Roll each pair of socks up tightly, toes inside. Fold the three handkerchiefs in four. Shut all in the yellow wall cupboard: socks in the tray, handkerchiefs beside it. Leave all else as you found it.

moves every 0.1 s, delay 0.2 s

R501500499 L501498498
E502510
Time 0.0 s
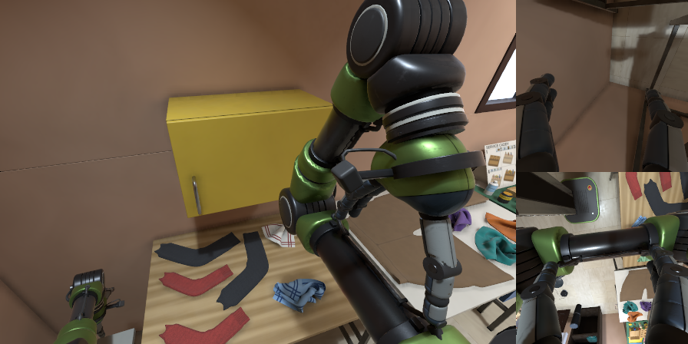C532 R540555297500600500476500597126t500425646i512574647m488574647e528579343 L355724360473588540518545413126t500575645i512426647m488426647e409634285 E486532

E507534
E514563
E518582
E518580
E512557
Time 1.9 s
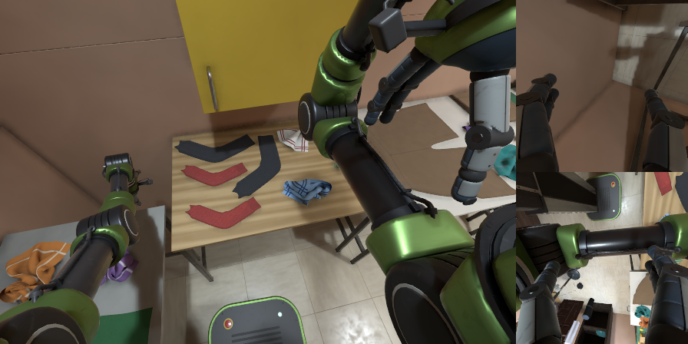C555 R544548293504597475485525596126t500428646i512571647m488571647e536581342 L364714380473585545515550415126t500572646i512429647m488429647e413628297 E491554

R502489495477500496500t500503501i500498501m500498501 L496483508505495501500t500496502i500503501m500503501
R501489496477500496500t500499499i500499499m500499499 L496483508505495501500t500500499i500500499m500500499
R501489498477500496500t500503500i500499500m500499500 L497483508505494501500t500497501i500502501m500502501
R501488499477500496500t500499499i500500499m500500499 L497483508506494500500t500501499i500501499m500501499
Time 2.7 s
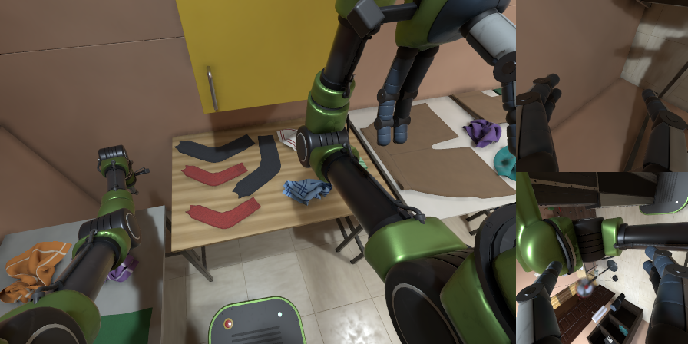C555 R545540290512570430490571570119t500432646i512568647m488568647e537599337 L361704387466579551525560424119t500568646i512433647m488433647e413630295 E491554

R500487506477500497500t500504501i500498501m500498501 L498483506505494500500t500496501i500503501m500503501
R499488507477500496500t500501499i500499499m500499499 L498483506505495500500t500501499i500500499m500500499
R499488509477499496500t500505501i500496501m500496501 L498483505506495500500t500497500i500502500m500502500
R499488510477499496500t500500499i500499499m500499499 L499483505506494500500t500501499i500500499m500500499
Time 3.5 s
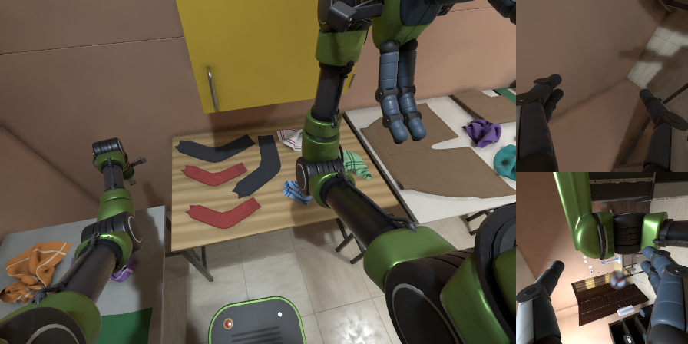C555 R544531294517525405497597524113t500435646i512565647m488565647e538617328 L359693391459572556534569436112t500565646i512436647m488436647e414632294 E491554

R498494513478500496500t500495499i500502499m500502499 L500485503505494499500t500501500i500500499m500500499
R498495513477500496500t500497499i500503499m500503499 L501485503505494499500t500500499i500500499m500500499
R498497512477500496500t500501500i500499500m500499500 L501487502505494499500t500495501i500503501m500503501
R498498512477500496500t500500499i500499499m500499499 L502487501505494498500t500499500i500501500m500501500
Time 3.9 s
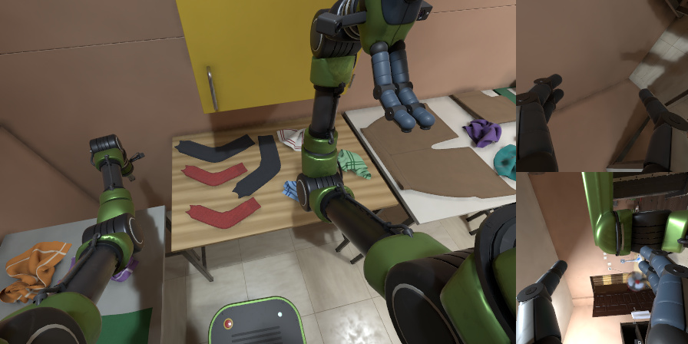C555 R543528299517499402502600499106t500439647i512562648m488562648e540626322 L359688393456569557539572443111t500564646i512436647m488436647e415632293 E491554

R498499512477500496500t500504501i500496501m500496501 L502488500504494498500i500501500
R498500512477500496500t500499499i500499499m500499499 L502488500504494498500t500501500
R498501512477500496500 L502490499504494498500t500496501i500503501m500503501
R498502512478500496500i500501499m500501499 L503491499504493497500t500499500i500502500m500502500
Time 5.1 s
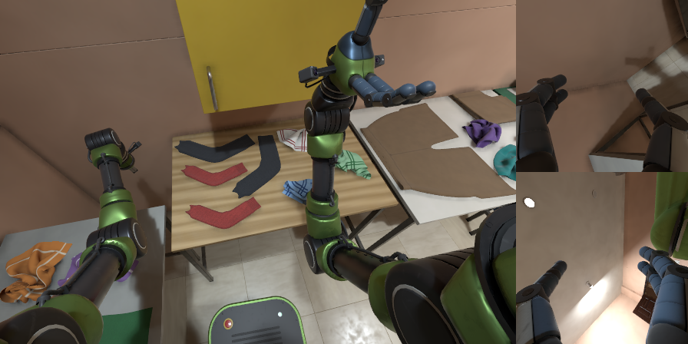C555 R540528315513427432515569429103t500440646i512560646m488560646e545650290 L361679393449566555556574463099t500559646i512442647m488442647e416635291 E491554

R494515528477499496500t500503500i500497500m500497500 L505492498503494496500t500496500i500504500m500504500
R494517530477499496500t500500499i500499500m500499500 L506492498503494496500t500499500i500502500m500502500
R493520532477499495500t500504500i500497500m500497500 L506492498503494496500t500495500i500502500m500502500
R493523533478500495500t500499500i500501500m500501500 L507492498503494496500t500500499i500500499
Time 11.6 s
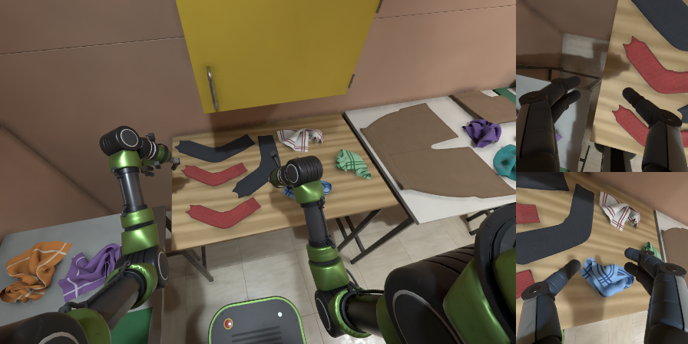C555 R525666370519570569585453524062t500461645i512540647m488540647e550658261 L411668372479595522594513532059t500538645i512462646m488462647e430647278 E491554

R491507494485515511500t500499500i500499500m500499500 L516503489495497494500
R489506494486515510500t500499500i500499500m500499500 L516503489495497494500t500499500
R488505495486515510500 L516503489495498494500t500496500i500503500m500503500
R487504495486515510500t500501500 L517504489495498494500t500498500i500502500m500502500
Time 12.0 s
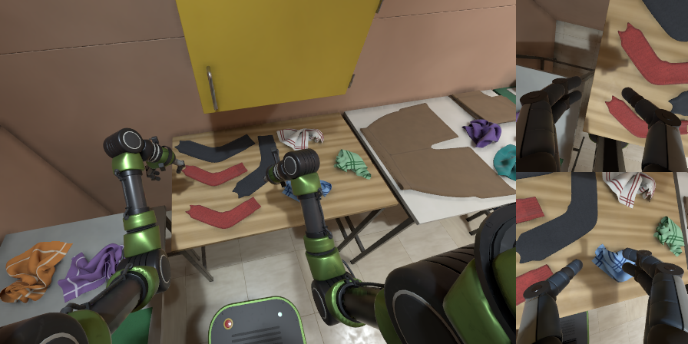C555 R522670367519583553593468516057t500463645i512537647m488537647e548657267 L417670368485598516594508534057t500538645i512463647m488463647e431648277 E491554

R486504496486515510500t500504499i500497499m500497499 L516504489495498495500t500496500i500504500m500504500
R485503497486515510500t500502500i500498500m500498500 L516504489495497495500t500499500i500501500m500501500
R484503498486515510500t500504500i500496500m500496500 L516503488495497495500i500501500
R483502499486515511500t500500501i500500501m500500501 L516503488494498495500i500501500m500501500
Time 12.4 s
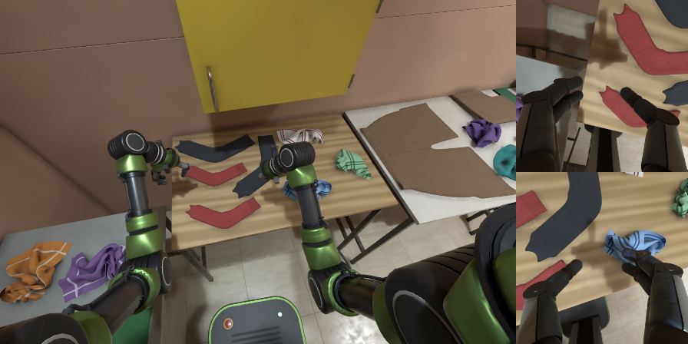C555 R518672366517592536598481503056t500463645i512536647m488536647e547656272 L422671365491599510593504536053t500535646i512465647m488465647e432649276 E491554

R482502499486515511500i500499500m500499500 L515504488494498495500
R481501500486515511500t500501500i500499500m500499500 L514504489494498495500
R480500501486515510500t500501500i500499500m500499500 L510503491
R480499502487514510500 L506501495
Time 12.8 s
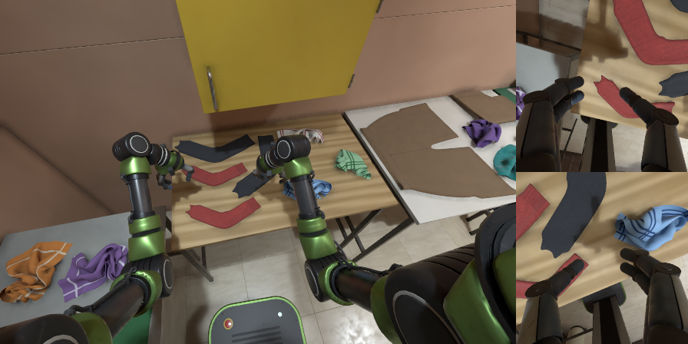C555 R512673365510598518599492489052t500465646i512534647m488534647e545654278 L427672361497600504592502539051t500534646i512467647m488467647e433649274 E491554

R486499501490510507500
hold
hold
R500499499
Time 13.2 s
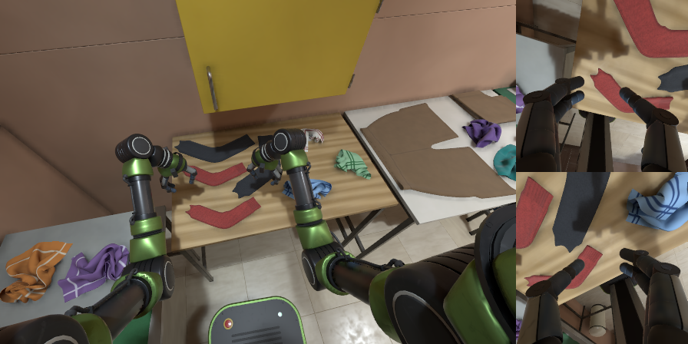C555 R505673365501600501596499474050t500466646i512533647m488533647e543653284 L430673359500600500592500540050t500534646i512467647m488467647e434650274 E491554

hold
hold
L500499498
R500500497 L500499497 B502500500
R501500495 L501499495 B504500500
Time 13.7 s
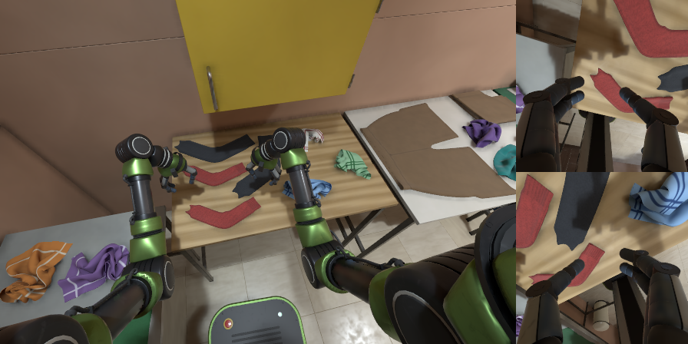C555 R505673365500600500596500472050t500466646i512533647m488533647e543652284 L430673359500600500592500540050t500534646i512467647m488467647e433650274 E491554

R501500493 L501499493 B506500500
R502500491 L502500491 B507500500
R502499488 L502500488 B509500500
R503499486 L503500486 B511500500
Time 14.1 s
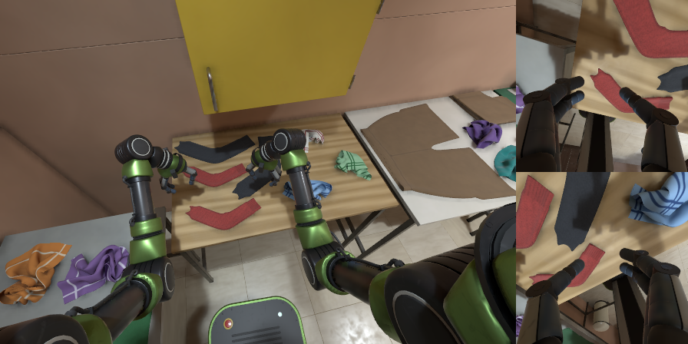C555 R505673364500600500596500472050t500466646i512533647m488533647e543653284 L430673358500600500592500540050t500534646i512467647m488467647e434650273 E491554

R503499484 L503499484 B513500500
R503500483 L503499483 B514500500
R503500481 L503499481 B514500500
R503500480 L503500480 B515500500
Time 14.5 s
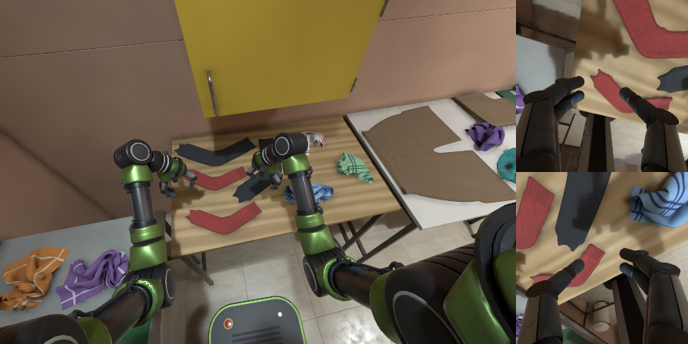C554 R506669366500600500596500472050t500466646i512533647m488533647e545649286 L431669360499600501592500540050t500534646i512467647m488467647e435647276 E491554

R503499478 L504499478 B516500500
R504499478 L504499478 B517500500
R504500478 L504499479 B517500500
R504500479 L503500479 B517500500
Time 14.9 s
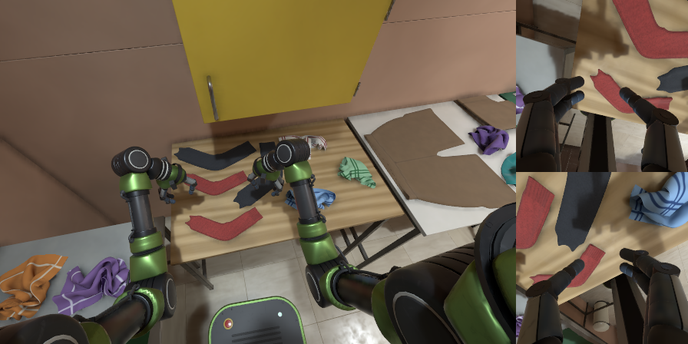C555 R506673354500600500596500472050t500466646i512533647m488533647e545656275 L431673348499600501592500540050t500534646i512467647m488467647e435654264 E491554

R503500479 L503500478 B516500500
R503499479 L503499478 B516500500
R503499479 L503499479 B515500500
R503499480 L503499481 B514500500
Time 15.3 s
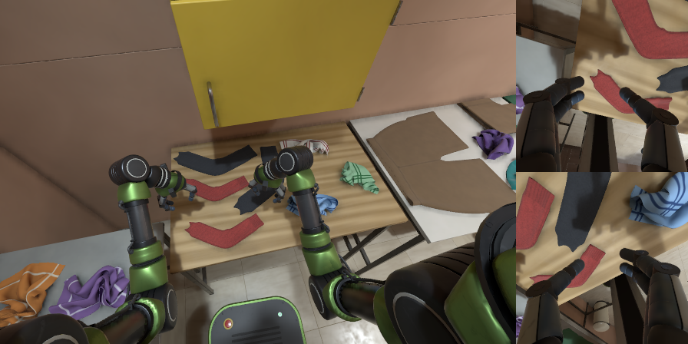C554 R508672346500600500596500471050t500466646i512533647m488533647e547655268 L434672341500600500592500539050t500534646i512467647m488467647e437654258 E491554

R503500482 L503500482 B513500500
R503500484 L503500484 B512500500
R502500486 L502499486 B510500500
R502499488 L502499488 B508500500
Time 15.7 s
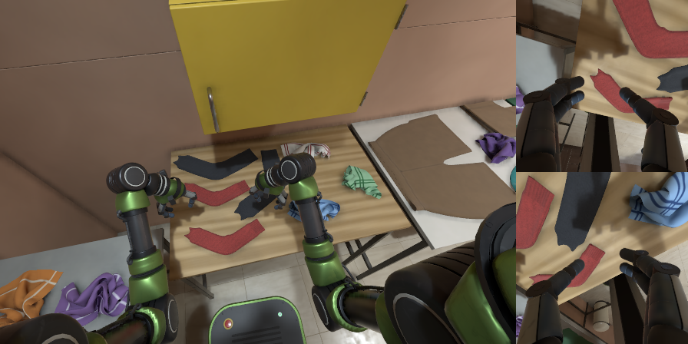C555 R507672341500600500596500472050t500466646i512533647m488533647e547657264 L432672335500600501592500540050t500534646i512467647m488467647e436656254 E491554

R502499489 L502499489 B507500500
R502499491 L502500491 B505500500
B503500500
hold
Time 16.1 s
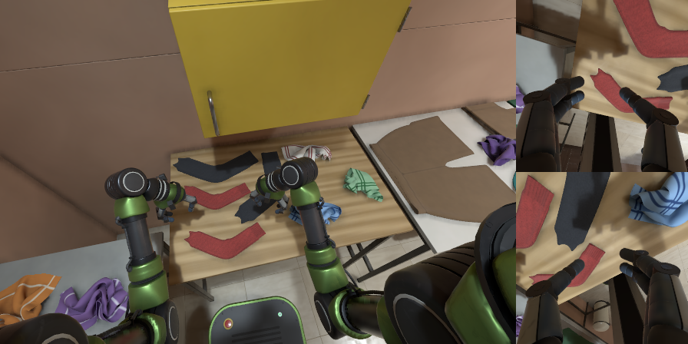C554 R507672339500600500596500472050t500466646i512533647m488533647e548657262 L432672333500600500592500540050t500534646i512467647m488467647e437656252 E491554

L500499498
hold
hold
hold
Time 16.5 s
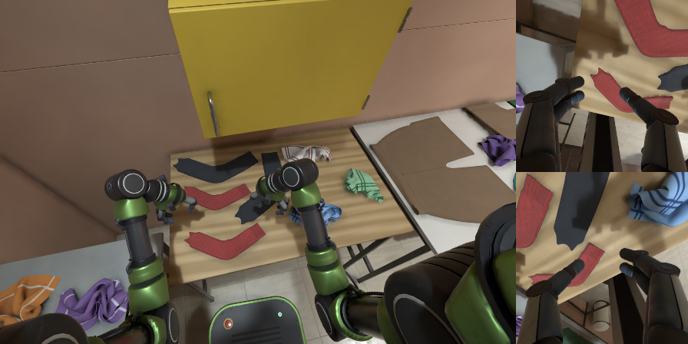C554 R511671337500600500596500472050t500466646i512533647m488533647e551656260 L436671330500600500592500540050t500534646i512467647m488467647e441655249 E491554

R496507503500498500500t500501500i500499500m500499500 L499503506500503500500t500499500i500501500
R492514507500495500500 L498507513500505500500m500501500
R488521511500493500500t500505499i500496499m500496499 L497511519500508500500t500496499i500503499m500504499
R486523514500492500500t500501500i500499500m500499500 L496514522500509500500t500498500i500502500m500502500
R485524516500492500500t500504499i500497499m500497499 L495515524500510500500t500496499i500503499m500503499
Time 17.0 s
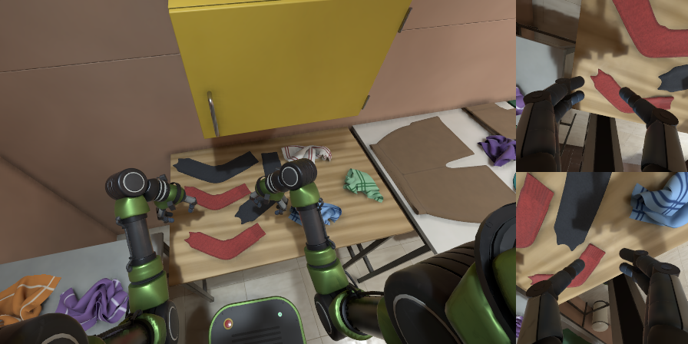C554 R510673338500600500597500474049t500466646i512533647m488533647e551656261 L435672332500600500593500538050t500534646i512467647m488467647e440655251 E491554

R484524517501491500500t500501500i500499500m500499500 L495516525500511500500t500499500i500501500m500501500
R483524519501491501500t500504500i500497500m500497500 L495516527501511500500t500497500i500502500m500503500
R482524520501490501500t500501500i500498500m500499500 L495517527501512500500t500500501m500501501
R482523522500490501500t500503500i500497500m500497500 L495518527501512500500t500496500i500502500m500503500
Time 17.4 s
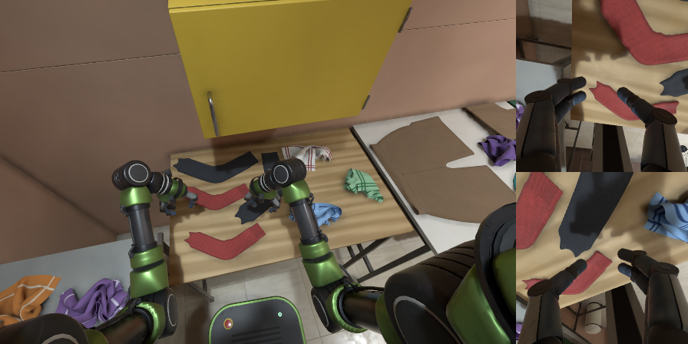C554 R505680343500600499599499483043t500470645i512530646m488530646e549655264 L434677340500600500596500528043t500530645i512470646m488470646e438653258 E491554

R481522522500490500500t500499500i500501500m500501500 L495519528500512500500t500499500m500501500
R481520524500490500500t500503500i500498500m500498500 L495519528500512500500t500497499i500502500m500503499
R480519524501490500500t500499500i500501500m500501500 L495520528500512500500t500500501m500501500
R481517524501490500500t500503500i500497500m500497500 L494520527500512500500t500497500m500502500
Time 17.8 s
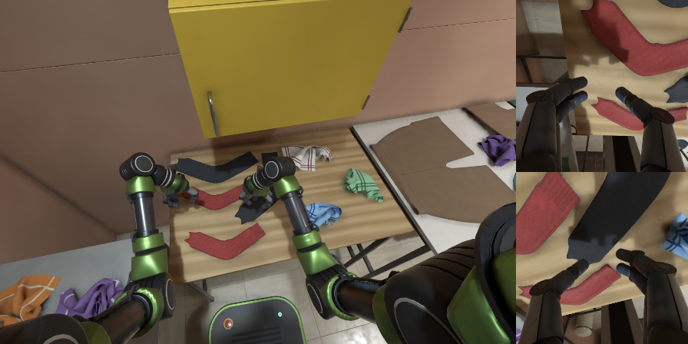C554 R499689350500600499600500494039t500472645i512528646m488528646e546654271 L432683349500600500599500514039t500528645i512471646m488472647e436651266 E491554

R481515524501490501500t500501500 L495519526500511500500t500500501i500502500
R481513525500490501500t500504499 L495519525501511500500t500496499i500502500m500503500
R481512525500490501500t500501500m500498500 L495519524501510500500t500499500m500501500
R482511525500491500500t500503500i500498500m500498500 L495519523501509500500t500496499m500502500
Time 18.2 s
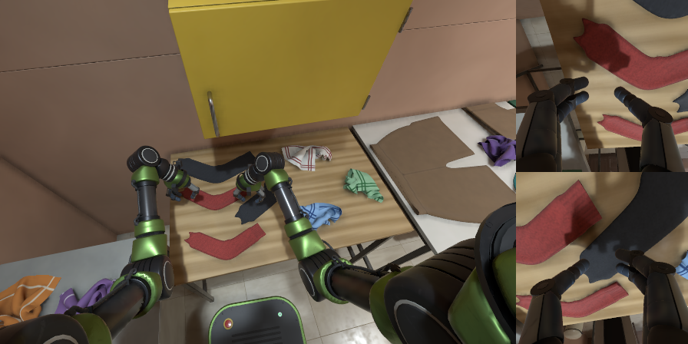C554 R492695358500600500600500506036t500474645i512526646m488527646e542651280 L430690358500600499600500501036t500526645i512473646m488474646e434647276 E491554

R483509524501491500500t500500501 L495517522501508500500t500500501i500502500m500501500
R484507523501492500500t500503500i500497500m500497500 L496516520500507500500t500497500m500502500
R486505521501493500500t500499500i500500501m500499500 L497514517500507500500t500501500m500500501
R491503515t500499500 L498510511i500500501
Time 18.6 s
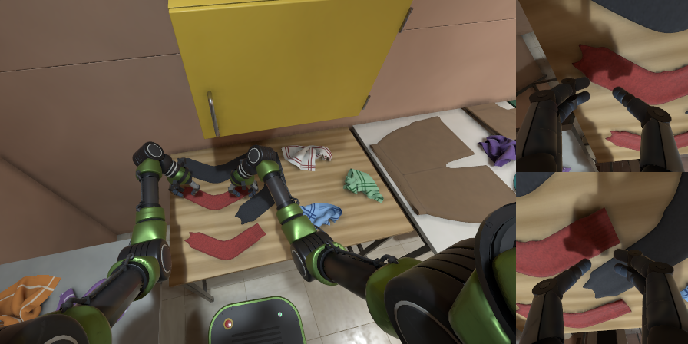C554 R486699367500600499599500517031t500476645i512524646m488524646e537646290 L428697367500600500599500490031t500524645i512475646m488476646e432642284 E491554

R496501507500497500500i500501500m500501500 Lt500502500
hold
R500499499 Lm500500499
hold
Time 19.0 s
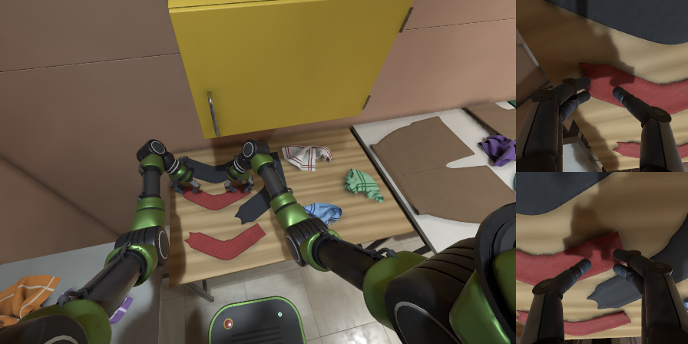C554 R482701372501600500597499523031t500475645i512524647m488523646e534642297 L427701371500600499599500484032t500524645i512476647m488476647e431637290 E491554

hold
R501501500 L501502499
R501505499 L501505499
R501508499 L501508499
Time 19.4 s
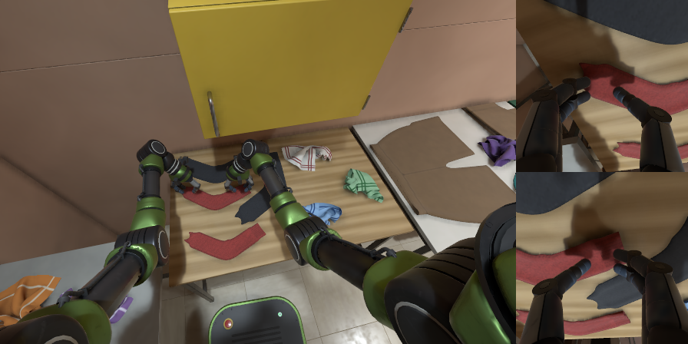C554 R482701373501600500597500524032t500475645i512524646m488524646e534642298 L427701371500600500599500484032t500525645i512475647m488476646e431637290 E491554

R501510499 L500510499
R500509499 L500509499
R500507499 L500507499
R500504499 L500505500
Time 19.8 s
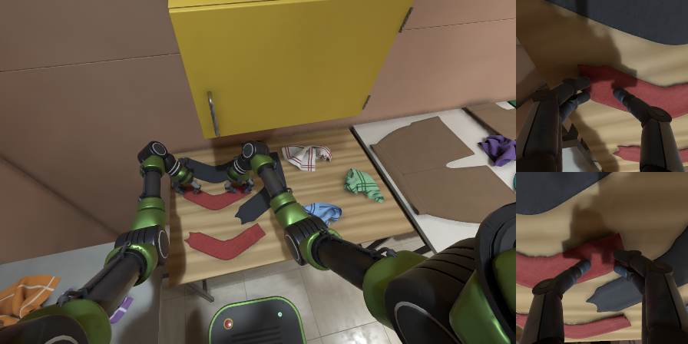C554 R482703372501600500597500524032t500475645i512524646m488524646e534642298 L427703371500600500599500484032t500525645i512475647m488476646e431637291 E491554

R501503499 L501505499
R501504499 L501504499m500500501
L501503499
R501503499
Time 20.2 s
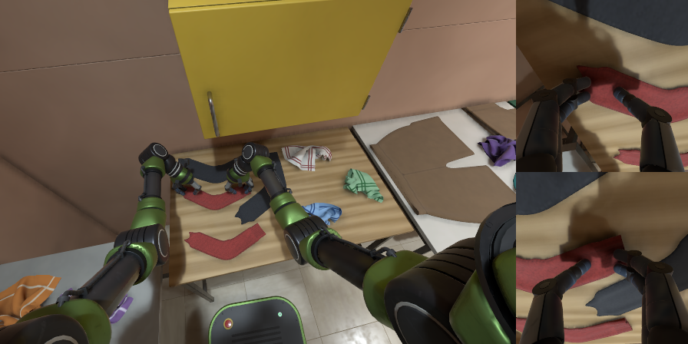C554 R482705373500600500597500524032t500475645i512524646m488524646e534642298 L427705372500600500599500484032t500525645i512476647m488476646e431637291 E491554

R501502499m500500501
Rt500499501 L500502499t500501501
hold
Ri500500501
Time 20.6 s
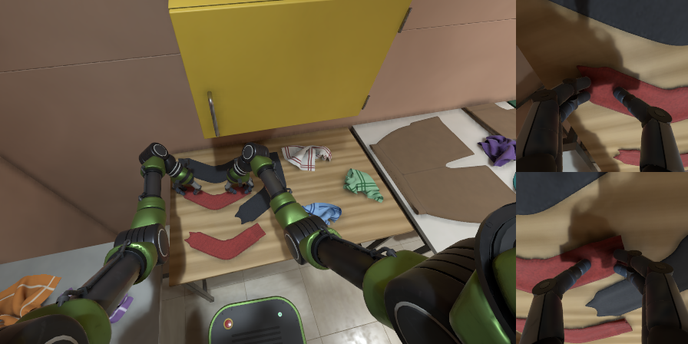C554 R482705373500600500597500524032t500475645i512524646m488524646e533642299 L427705372500600500599500484032t500525645i512476647m488476647e431637292 E491554

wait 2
Rm500501500
Lm500499501
Rt500499500 Lm500499500
Rt500501500i500499500m500499500 Lt500499500i500501500m500501500
Rt500504499i500496499m500497499 Lt500496499i500503499m500503499
Rt500508498i500494499m500494499 Lt500492498i500506499m500506499
R500502499t500509497i500493498m500494498 Lt500492498
Rt500508498i500494499m500494499 Lt500492498i500506499m500506499
Rt500507498i500494499m500494499 L501502498t500492497i500507498m500507498
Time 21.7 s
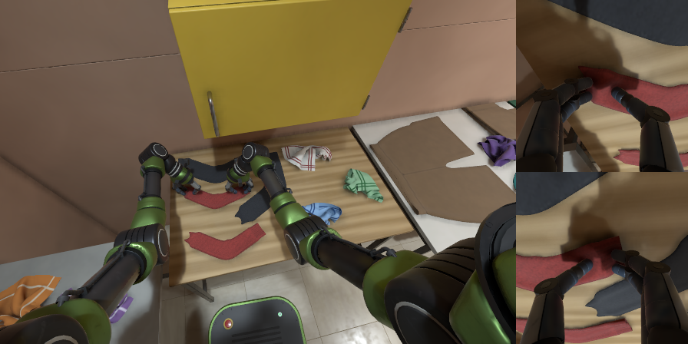C554 R482705373500600500597500524023t500480644i512520646m488520646e534642298 L427705372500600500599500484024t500520644i512479646m488480646e430637292 E491554

R501501499t500504500i500497500m500496500 Lt500496499i500504499m500504499
Rt500501500m500499500 Lt500500501i500501500m500501500
R501502499t500499501i500500501m500500501 Lt500503502i500499501m500499501
Rt500498501i500501501m500501501 L501502498i500498502m500498502
Rt500497501i500502501m500502501
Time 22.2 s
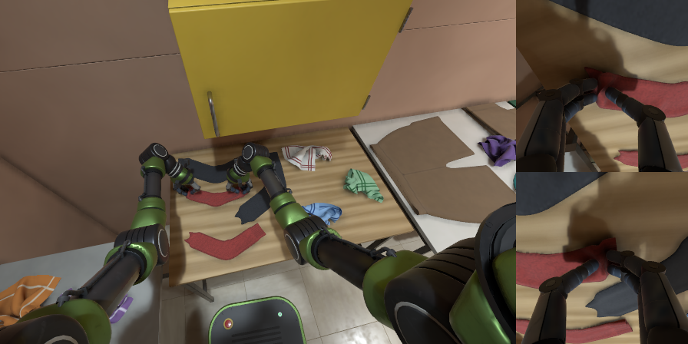C554 R482705373500600500597500524011t500486643i512514645m488514645e534642298 L427705372500600500599500484011t500514643i512485644m488486644e431637291 E491554

Rt500497501m500502501 Lt500503501
Ri500502501
Rt500497501i500503501m500503501 Lt500503501i500498501m500498501
Rt500496502 L500503499500500500500t500503502m500497501
R501502499i500504502m500504502 Li500497501
Rt500498502i500502502m500502502 Lt500503501i500498501
R501502499t500503500i500498500m500498500 Lt500498499i500502500m500502500
Rt500510496i500492497m500492497 L501503498t500493497i500506498m500506498
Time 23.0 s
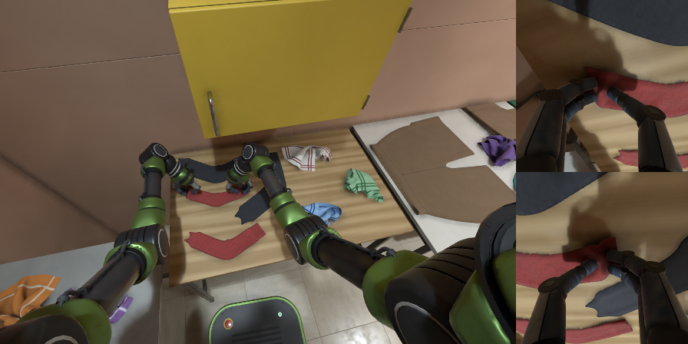C554 R482705373500600500597500524015t500484644i512516646m488516646e533642299 L427705372500600500599500484014t500516644i512485646m488485645e431637292 E491554

R501502499t500513495i500490497m500490497 L501502498t500490496i500508497m500508497
Rt500510496 L501502498t500489496i500509497m500508497
Lt500489495i500509497m500509497
R501501498t500502500i500498500m500498500 L500501499t500492497m500506499
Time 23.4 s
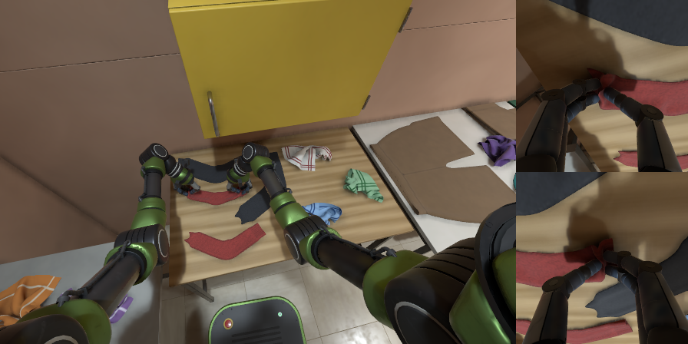C554 R482705373500600500597500524000t500493641i512509644m488508644e534642298 L427705372500600500599500484001t500509641i512491643m488491643e431637291 E491554

Rt500499501i500500501m500500501 Lt500495499i500504500m500504500
Rt500497502i500502501m500502501 L500502499t500497500i500502500m500502500
R501502499t500497502i500502501m500502501 L501503499t500499501i500501501m500500501
Rt500497502i500503502m500503502 Lt500501501i500500501m500499501
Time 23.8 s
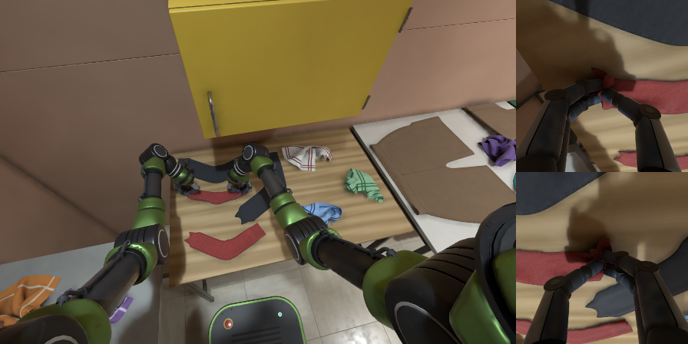C554 R482705373500600500597500524000t500493642i512507644m488507644e534642298 L427705372500600500599500484000t500507641i512493644m488493643e431637291 E491554

Rt500497502i500503502m500503502 Lt500502502i500498502m500498502
Rt500497502 Lt500503502
Rt500497501i500503501m500503501 L500503499t500503502i500497501m500497502
Rt500496502 Lt500506503i500496502m500495502
Rt500500501i500500501m500500501 Lt500502501i500499501m500498501
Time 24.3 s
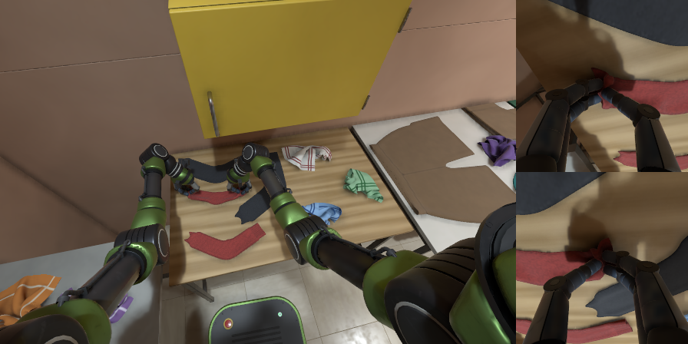C554 R482705373500600500597500524002t500490644i512509645m488509645e533642299 L427705372500600500599500484000t500508643i512492645m488493644e431637292 E491554

Rt500503499i500497500m500497500 L500503498t500498500i500502500m500501500
R500502499t500507497i500495498m500494498 Lt500496498i500503499m500503499
Rt500508497i500494498m500493498 Lt500494498i500505499m500504499
Rt500508497i500494498m500494498 L501502498t500490495i500508497m500508497
Rt500511495i500492497m500492497 L501502498t500486493i500511495m500511496
R501502499t500520488i500484492m500484492 Lt500477486i500518491m500518491
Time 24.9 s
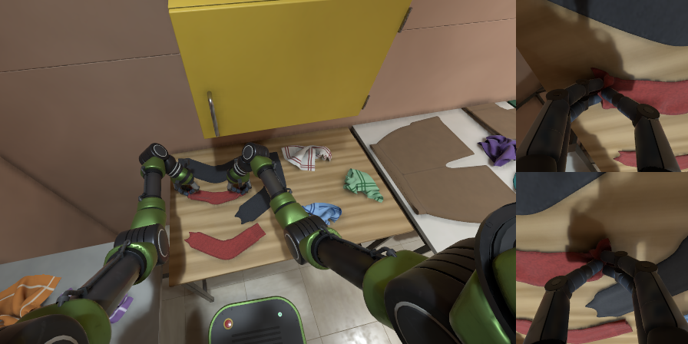C554 R482705373500600500597500524000t500493643i512506644m488506644e533642299 L427705372500600500599500484000t500507643i512493644m488493644e431637292 E491554

Rt500525484i500480489m500480489 Lt500476484i500519489m500520489
Rt500525484i500480489m500480489 Lt500476484i500519489
L500503499
Rt500524484 Li500519490
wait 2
Lt500476485
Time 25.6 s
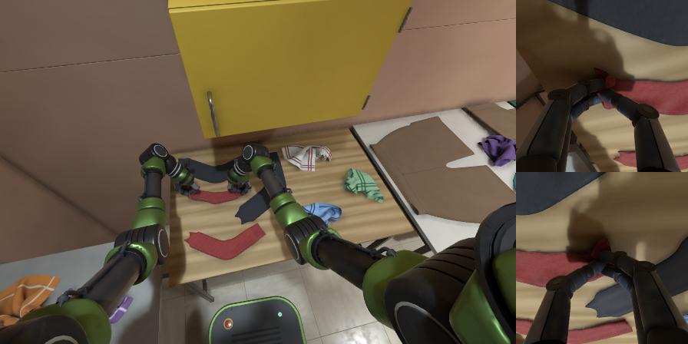C554 R482705373500600500597500524000t500495642i512505644m488505644e533642298 L427705372500600500599500484000t500506642i512496644m488495643e431637291 E491554

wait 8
R499497496 L503497495
R499492492500501501500 L505492491
R498488488 L507488487
R499485485 L508485485
R501485482500499500500 L509484483501499501500
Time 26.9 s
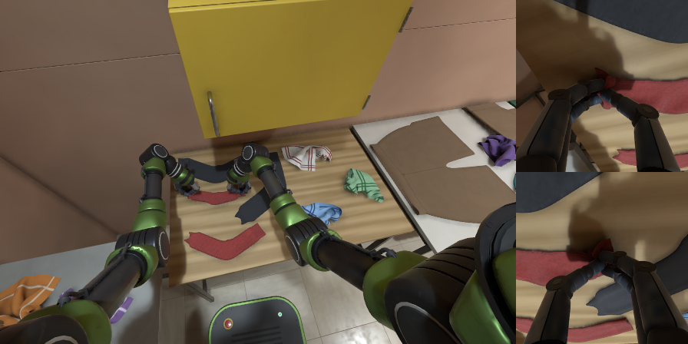C554 R482704371500600500597500523000t500495642i512505644m488505644e534642297 L428704370500600500599500484000t500506642i512496644m488495643e431638290 E491554

R503485482500498500500 L509485481502498501500
R505487480500497500500 L509487479503497500500
R506487480500496500500 L509488477503497500500
R507489477500496500500 L508489475503497500500
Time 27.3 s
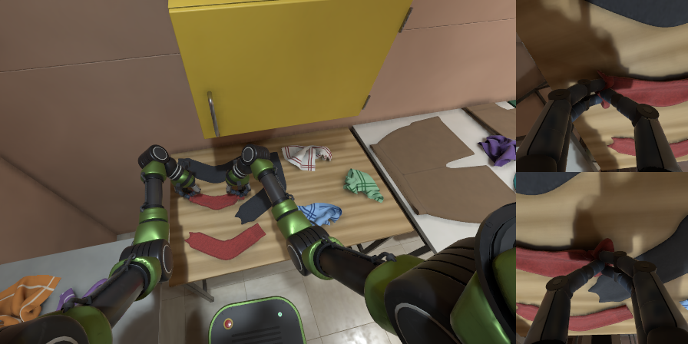C554 R482699366500600500597500524000t500495642i512505644m488505644e535645292 L431699365499600502599501485000t500506642i512496644m488495643e433642283 E491554

R507489476500496500500 L508489473504497501500
R508491475500497500500 L509490471504496500500
R508491475500497500500 L509492471504496500500
R508493474 L509494471
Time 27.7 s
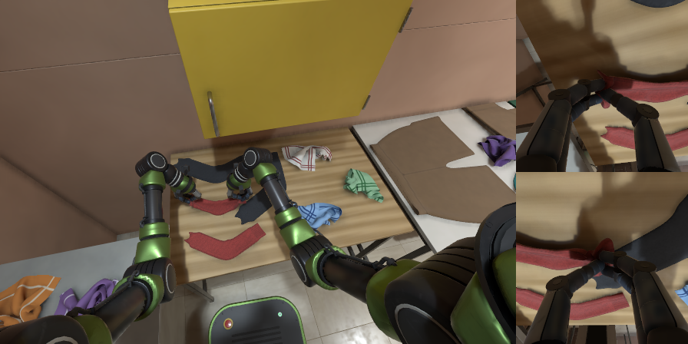C554 R484696359499600500596500529000t500495642i512505644m488505644e538648287 L433696357499600506599502489000t500506642i512496644m488495643e436648273 E491554

R508495474 L509495472
R507496474 L509496472
R507497474 L509496472
R507497473 L509496472
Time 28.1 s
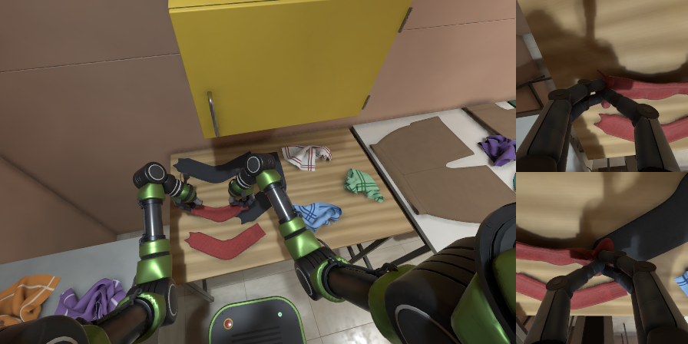C554 R486694351499600501595500530000t500495642i512505644m488504644e540651280 L436694348499600509600502492000t500506642i512496644m488495644e438652262 E491554

R507497473 L509496471
R507497474 L509497471
R507497474 L509497472
R507498475 L509498473
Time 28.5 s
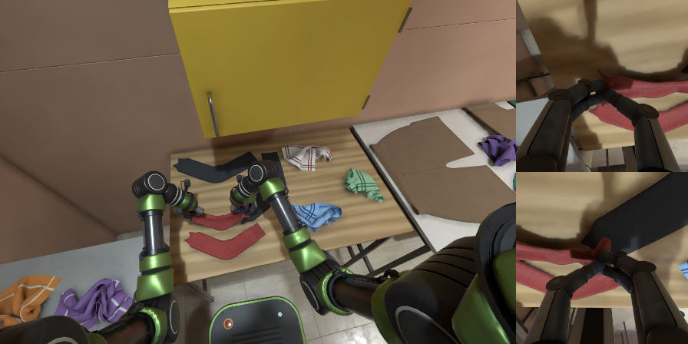C554 R488693342500600500595500531000t500495642i512505644m488504644e543653273 L439693339499600509600502492000t500506642i512496644m488495643e440654254 E491554

R507498475 L508498473
R507499475 L508498473
R507498476 L507498474
R506498477 L507499475
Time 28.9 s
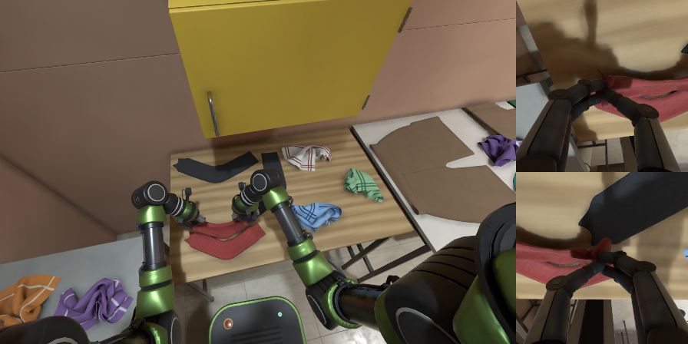C554 R491692334499600501595500530000t500495642i512505644m488504644e547655266 L442692330499600509600502492000t500506642i512496644m488495644e442656245 E491554

R506499478499499500500 L507499476
R505500479 L507499478
R505500481 L506499480
R503500486 L504500486
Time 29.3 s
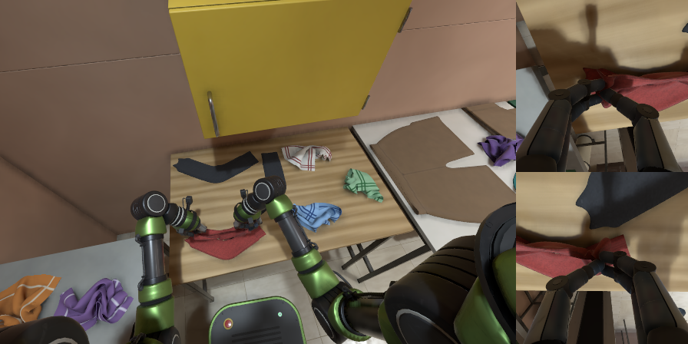C554 R492692327499600500595500531000t500495642i512505644m488504644e550656260 L444692322499600509600502492000t500506642i512496644m488495644e444656238 E491554

R502499492 L502500492
hold
hold
hold
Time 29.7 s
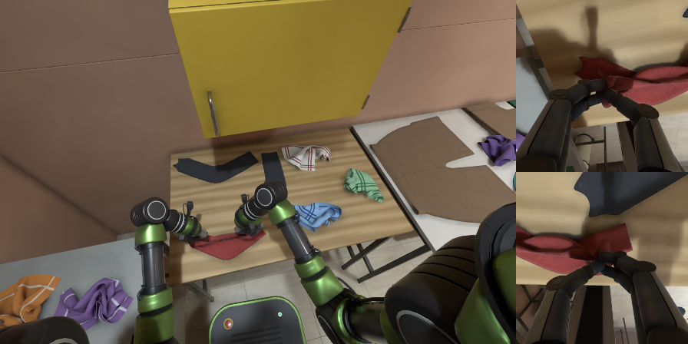C554 R493692323499600500595501531000t500495642i512505644m488504644e552656256 L445692318499600509600502492000t500506642i512496644m488495644e445656233 E491554

hold
R501494498502500500500 L501494498502500501500
R501488497504500500500 L501489497504500501500
R501483495505500501500 L501485495506500501500
